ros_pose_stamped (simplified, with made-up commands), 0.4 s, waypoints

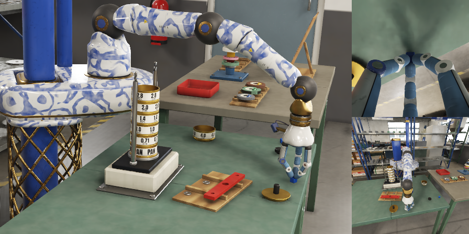R 516 -436 770, 0 0 -100, 99 -16 0, 5, tips 0 -10 147, 10 6 147, -8 5 147. Base. Camera -350 -1828 1384, 32 91 -28, 95 -32 4
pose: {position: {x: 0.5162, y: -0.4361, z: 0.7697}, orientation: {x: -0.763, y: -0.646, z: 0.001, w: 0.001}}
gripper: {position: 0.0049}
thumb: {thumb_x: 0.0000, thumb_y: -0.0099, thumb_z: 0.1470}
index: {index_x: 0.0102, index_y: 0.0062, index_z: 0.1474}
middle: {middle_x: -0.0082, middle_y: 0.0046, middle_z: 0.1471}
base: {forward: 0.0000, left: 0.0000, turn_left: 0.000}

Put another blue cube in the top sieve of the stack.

pose: {position: {x: 0.5086, y: -0.4342, z: 0.7894}, orientation: {x: -0.760, y: -0.650, z: 0.002, w: 0.002}}
gripper: {position: 0.0000}
thumb: {thumb_x: 0.0000, thumb_y: -0.0048, thumb_z: 0.1446}
index: {index_x: 0.0023, index_y: 0.0018, index_z: 0.1432}
middle: {middle_x: -0.0010, middle_y: 0.0007, middle_z: 0.1430}
